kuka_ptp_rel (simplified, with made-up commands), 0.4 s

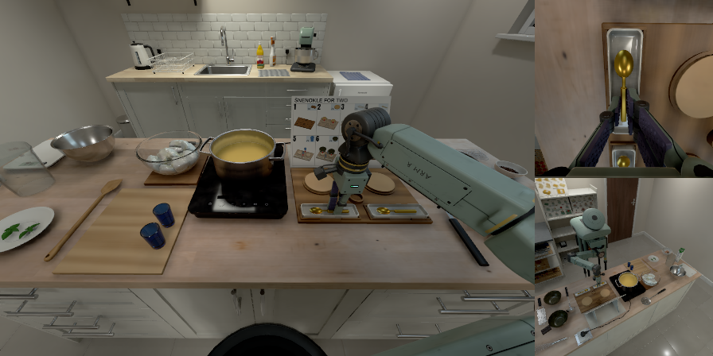R joints 86 104 -77 113 -72 96 -61, 611 -199 37, 0 0 -100, 100 0 0, 9. Torso joints 619. Base. Head 0 40. Camera 241 0 458, 76 0 -64, 0 -100 0

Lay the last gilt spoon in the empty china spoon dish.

PTP_REL {A1 0.00, A2 0.01, A3 -0.05, A4 0.03, A5 -0.05, A6 -0.02, A7 0.01}
GRIP(24.1)
